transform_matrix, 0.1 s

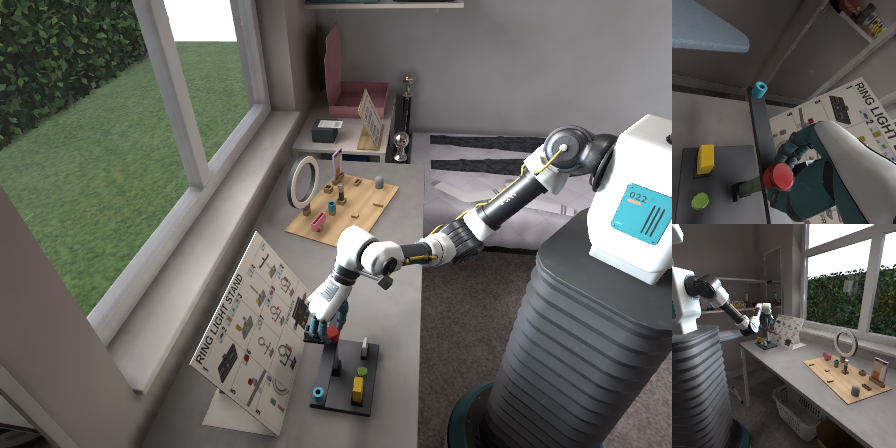R 562 -376 183, 0 1 -100, 100 3 0, 28, tips 14 25 124, 24 67 125, 6 69 125, -10 41 57, -22 41 51. Base. Camera 926 124 1002, -48 -61 -63, -76 64 -4
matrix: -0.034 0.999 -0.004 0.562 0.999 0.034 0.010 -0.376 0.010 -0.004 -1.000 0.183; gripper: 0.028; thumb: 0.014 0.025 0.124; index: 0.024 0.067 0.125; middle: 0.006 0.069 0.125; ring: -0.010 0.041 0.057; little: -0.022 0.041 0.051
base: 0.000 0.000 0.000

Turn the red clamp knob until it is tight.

matrix: 0.439 0.899 -0.003 0.563 0.899 -0.439 0.002 -0.375 0.001 -0.004 -1.000 0.183; gripper: 0.012; thumb: 0.017 0.040 0.121; index: 0.023 0.060 0.124; middle: 0.006 0.061 0.123; ring: -0.011 0.042 0.057; little: -0.021 0.041 0.052
